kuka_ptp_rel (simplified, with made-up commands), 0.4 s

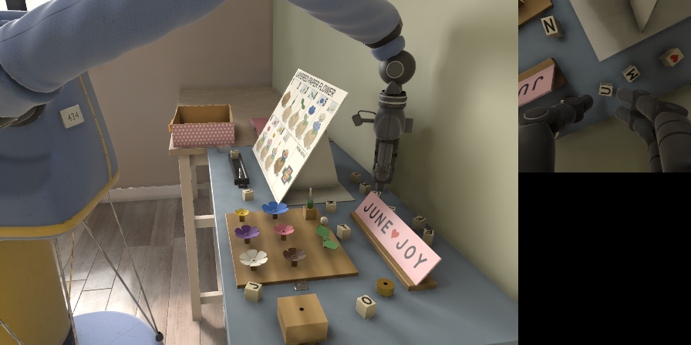R joints 116 13 -122 80 -70 29 85, 887 -40 867, -1 -1 -100, 34 94 -1, 32, tips 0 -28 177, 15 26 178, -15 27 178. Torso joints 500. Camera 591 -907 1235, -1 93 -38, 100 1 0

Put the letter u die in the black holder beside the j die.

PTP_REL {A1 -0.40, A2 0.00, A3 0.01, A4 0.02, A5 0.15, A6 -0.37, A7 0.09}
GRIP(32.5)
